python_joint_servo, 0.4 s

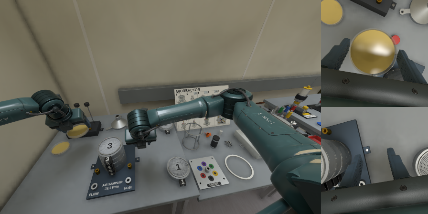R joints 84 27 -96 110 -121 86 96, 466 -72 146, 39 -6 -92, -17 -98 -1, 45. L joints 98 35 -107 84 -103 63 55, 617 194 187, 43 1 -90, 2 -100 0, 85. Torso joints 485. Base. Camera 113 -30 571, 78 -28 -56, -34 -94 0
right.servo_j([1.474, 0.476, -1.667, 1.925, -2.104, 1.496, 1.672])
right.gripper.move(0.045)
left.servo_j([1.716, 0.619, -1.871, 1.465, -1.792, 1.091, 0.961])
left.gripper.move(0.085)
torso.move(0.485)
base.move(0.000, 0.000, 0.000)

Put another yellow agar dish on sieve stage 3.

right.servo_j([1.450, 0.631, -1.720, 1.776, -2.118, 1.308, 1.442])
left.servo_j([1.747, 0.656, -1.872, 1.764, -1.857, 1.122, 1.096])
left.gripper.move(0.082)
